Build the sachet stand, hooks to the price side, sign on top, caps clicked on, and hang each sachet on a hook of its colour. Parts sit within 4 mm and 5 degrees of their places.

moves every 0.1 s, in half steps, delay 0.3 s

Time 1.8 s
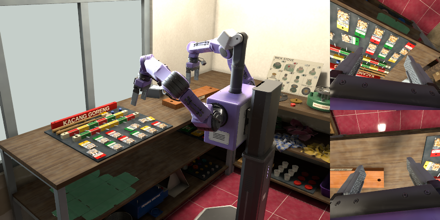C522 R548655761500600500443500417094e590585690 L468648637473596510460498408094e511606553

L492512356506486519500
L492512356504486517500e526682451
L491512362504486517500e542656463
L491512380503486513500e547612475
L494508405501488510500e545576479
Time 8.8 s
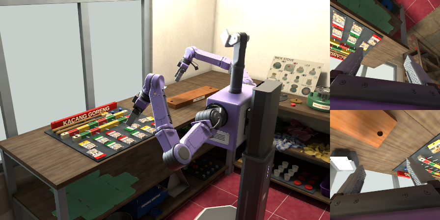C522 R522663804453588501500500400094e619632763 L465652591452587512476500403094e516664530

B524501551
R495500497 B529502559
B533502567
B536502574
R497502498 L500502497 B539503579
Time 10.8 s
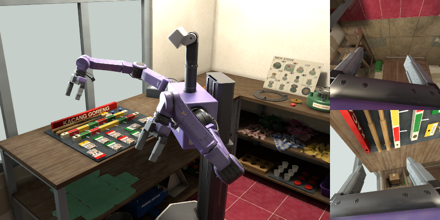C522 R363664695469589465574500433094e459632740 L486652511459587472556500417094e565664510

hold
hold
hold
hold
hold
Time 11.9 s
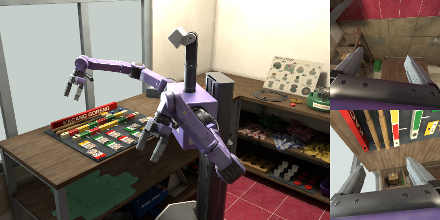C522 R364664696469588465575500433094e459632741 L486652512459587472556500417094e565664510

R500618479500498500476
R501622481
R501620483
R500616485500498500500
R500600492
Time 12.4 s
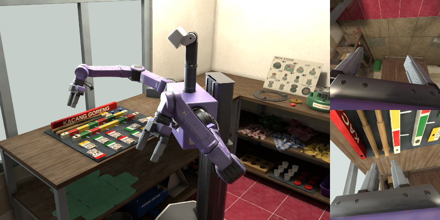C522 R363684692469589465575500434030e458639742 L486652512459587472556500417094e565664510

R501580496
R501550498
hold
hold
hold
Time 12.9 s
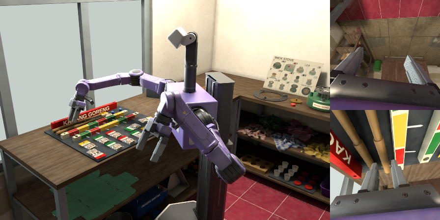C522 R363702690470589465576500435030e457645742 L486652512459587472556500417094e565664510

hold
R500516506499500502500
R499532513
R499548513
R500550508
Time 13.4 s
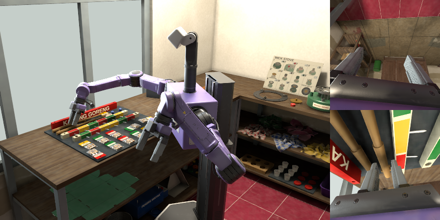C522 R364705691469588464576500435030e457646742 L486652512459587472556500417094e565664510

R501538504
R500520500
hold
R500500500500500500470
hold
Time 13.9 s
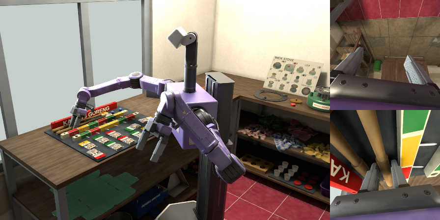C522 R364712692469588464576500435030e457649742 L486652512459587472556500417094e565664510

hold
R500500500
R500496500
R502474501
R506446507504500499500
R522420525512494499500
R538410547520488498500
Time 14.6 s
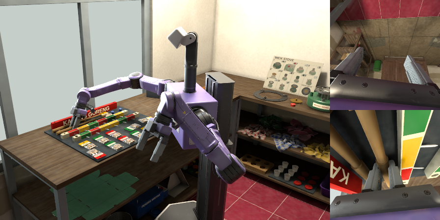C522 R363712692469588464576500435021e457648742 L486652512459587472556500417094e565664510

R556418572530482496500
R568430587536480496500
R572440594540478493500
R575444597542478494500
R575446597542478494500
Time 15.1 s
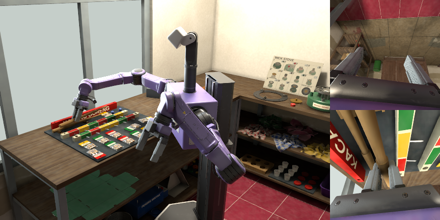C522 R369697699471592472580507440021e463641748 L486652512459587472556500417094e565664510

R574448593542478494500
R563454582536480494500
R549464565529484494500
R532478541
hold
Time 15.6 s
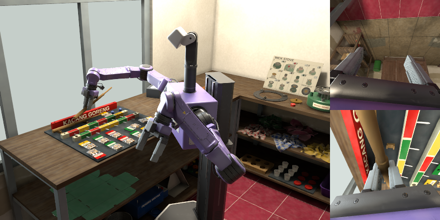C522 R384686718476597495588519457021e474638757 L486652512459587472556500417094e565664510

hold
R501498502502500499500
hold
hold
B499500497
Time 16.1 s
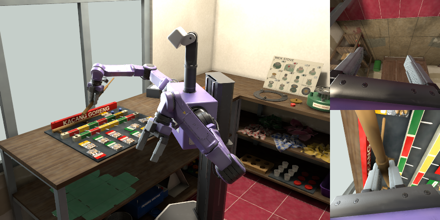C522 R389683725479598503591521464021e477638758 L486652512459587472556500417094e565664510

B495500489
B490500476
R504500505 L501498504 B484500464
B479501454
L501498502 B475501445
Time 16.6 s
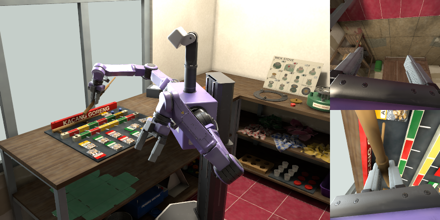C522 R394683731479598505589521460021e483638761 L482652514458587474553500415094e562664509

R503498503 B471501438
L500500500 B469501433
B467502427
B467502423
B467502423
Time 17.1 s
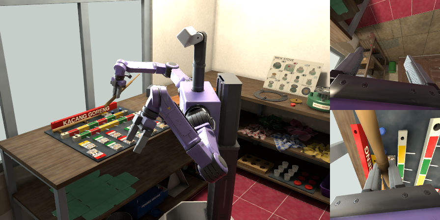C522 R430683765480598509578521442021e524639774 L469652533453587483533500406094e546663511

R502498499 L500500500 B468501426
B470501430
B473501435
B477501443
L498500499 B481500454
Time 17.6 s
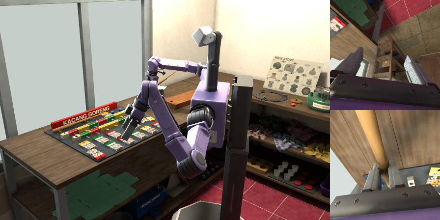C522 R485683793483598514560521423021e577639777 L459652560450587497507500400094e526663518

R496500499 B486500466
B491500477
R494500498 L498502496
R494502498 L500502497
hold
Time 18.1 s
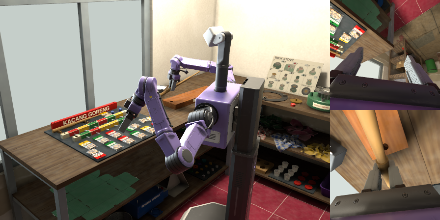C522 R517682802485598516547521415021e606639772 L457652575450587504492500400094e517663523

R498500499
hold
hold
hold
hold
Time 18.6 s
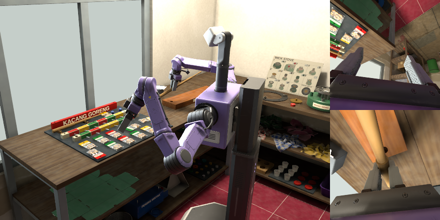C522 R517683802486598516547521414021e606638772 L457652575450587504491500400094e517664524

hold
hold
R523498523506496495500
R546494549512490486500
R573492580519484479500
R591490600525480474500
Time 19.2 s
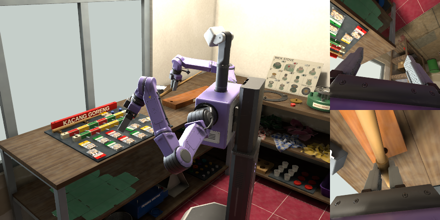C522 R519682804487598518548522415021e606638772 L457652576450587505491500400094e517664524

R602488610529476472500
R607488616532476468500
R609486617530476467500
R609486617530476467500
R607486616532476468500
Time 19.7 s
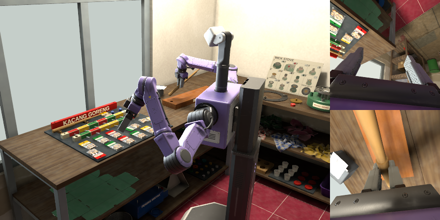C522 R535681821498595531562526426021e613641772 L457652576450587505491500400094e517664524

R607486616532476468500
R606484618532476468500
R606484618532476468500
R606484618532476468500
R604484616532476468500
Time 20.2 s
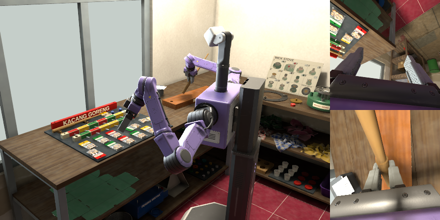C522 R556678844511586551578524443021e619646770 L457652576450587505491500400094e517664524

R604482616532476468500
R604482616532476468500
R604480616532476468500
R604482616532476468500
R601482614533474470500
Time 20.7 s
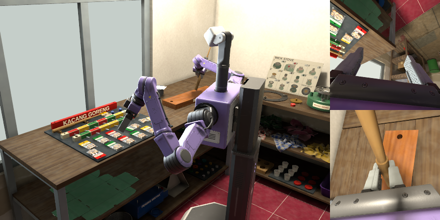C522 R577675868517570569591516461021e623652769 L457652576450587505491500400094e517664524

R597490609532476471500
R575512584526480477500
R550532557517488485500
R524534529
R509520511505496496500
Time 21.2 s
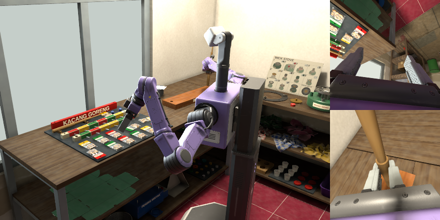C522 R596673890517551584598503478021e624653769 L457652576450587505491500400094e517664524

R500506503501498498500
hold
hold
R500500500
R500502497
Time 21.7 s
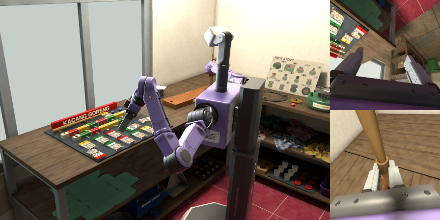C522 R599677893516547587598500481021e624654769 L457652576450587505491500400094e517664524

R499504494
R499508492
R500510493
R499514494
R498514496
R500514497
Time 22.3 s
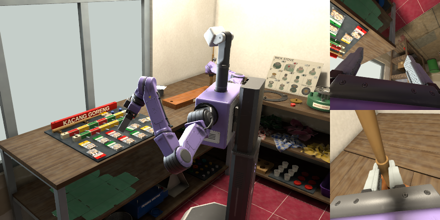C522 R599678893516547587598500481021e625655768 L457652576450587505491500400094e517664524

R501514498
R500514500
R500514500
R500514500
R500514500
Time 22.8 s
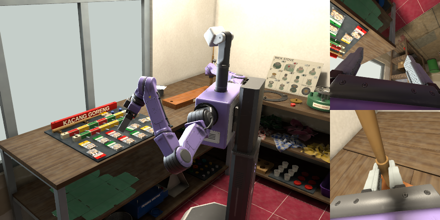C522 R599681892516547587598500481021e625655768 L457652576450587504491500400094e517664524

R500514500
R500514500
R498514499
R498514499
R500514500
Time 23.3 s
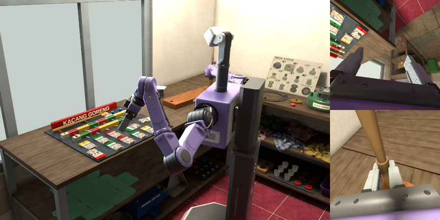C522 R599684892516547587598500481021e625655768 L457652576450587505491500400094e517664524

R500514500
R500514500
R500514500
R501512498
hold
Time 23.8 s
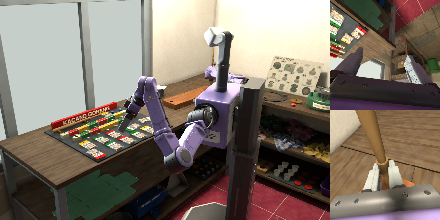C522 R599687892516547587598500481021e625655768 L457652576450587505491500400094e517664524

hold
R500506500
hold
hold
R500502500500500500500
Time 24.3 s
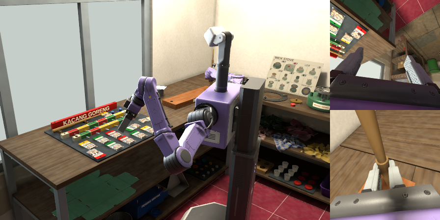C522 R599688892516546587598500482021e625656768 L457652575450587505491500400094e517664524

hold
hold
hold
R500500500
hold
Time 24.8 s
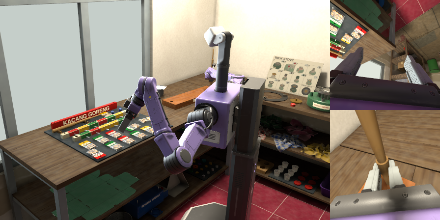C522 R599688892516546587598500482021e625656768 L457652576450587505491500400094e517664524

hold
hold
R500500500500500500527
hold
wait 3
R496494485497500500500
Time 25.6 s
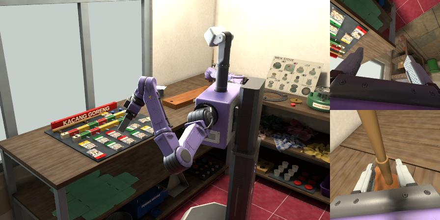C522 R599688892516546587598500482048e625656768 L457652576450587504491500400094e517664524

R491484460
R474472433494504505500
R454464412489510512500
R431466410482516519500
R412476417476520524500
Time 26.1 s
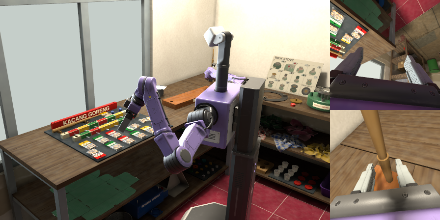C522 R597687887516548586598500481048e629660766 L457652576450587504491500400094e517664524

R401484426472524529500
R395488430469524530500
R393490430468526532500
R393490430468526532500
R391490429468526532500
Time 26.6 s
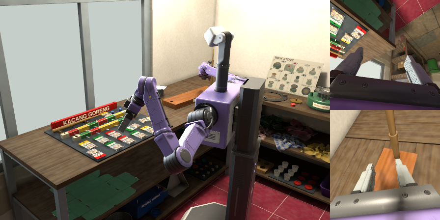C522 R581681871518563576594512468048e627657767 L457652576450587504491500400094e517664524

R391488429468526532500
R391488429468526532500
R393488430468526532500
R391486429468524532500
R390486431468524532500
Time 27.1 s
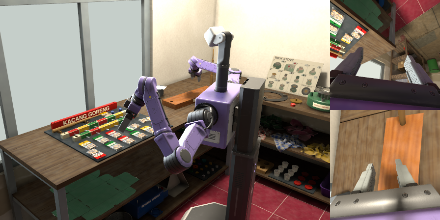C522 R560679857514580558583523449048e616644771 L457652576450587504491500400094e517664524

R390486431468524532500
R392486432468524532500
R400488437471522528500
R416488446476518524500
R442492464483512517500
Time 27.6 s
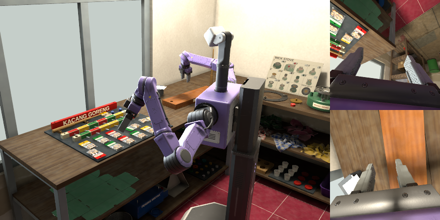C522 R538677844504592538567526430048e602635772 L457652576450587504491500400094e517664524

R468496480
hold
hold
hold
B500500501
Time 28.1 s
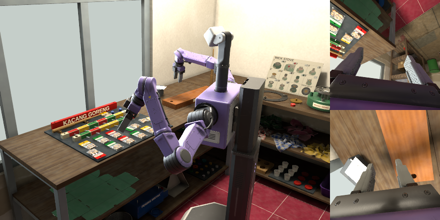C522 R526675836496596527557524422048e596633772 L457652576450587505491500400094e517664524

B503500507
B507500518
B512500533
R494500498 L497502498 B517501546
B522501558
R494500498 B525502566
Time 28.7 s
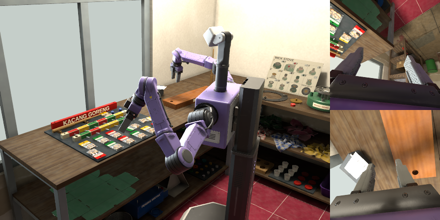C522 R516675835494596527561525424048e588633773 L458652571450587502495500400094e519664522

R496500499 L500502497 B528502574
B530502580
B531503583
R497500497 B532503585
B532503583
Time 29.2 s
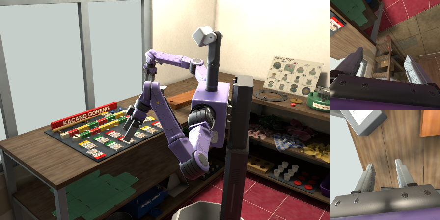C522 R460675817488596524576525440048e544633774 L465652547451587491518500402094e536664514

B531502578
B528502574
R503498501 B526502567
B522502558
R503498501 B518501546
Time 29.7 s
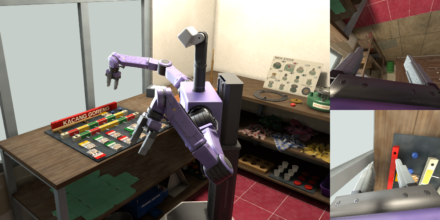C522 R400675779482596520590524464048e493633761 L480652521455587478545500411094e558664509

R503500503 L501498502 B513501534
L501498504 B509501521
R503498505
R503498505 L499500502
hold
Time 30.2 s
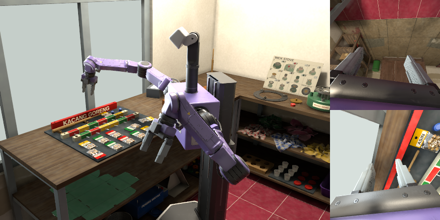C522 R373675751479596517595524479048e467633748 L491652509459587471558500419094e570664510

R503500503
hold
hold
hold
hold
